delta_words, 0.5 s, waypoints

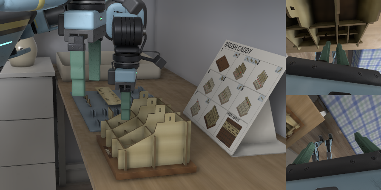R -93 158 733, 0 100 1, -10 1 -99, 110. L -37 312 1056, 0 100 0, -3 0 -100, 18. Base. Camera 1200, 0 24 97, 100 -2 0

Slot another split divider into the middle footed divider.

R right 0 L left 34 down 6 away 167 cw 35 B500500500
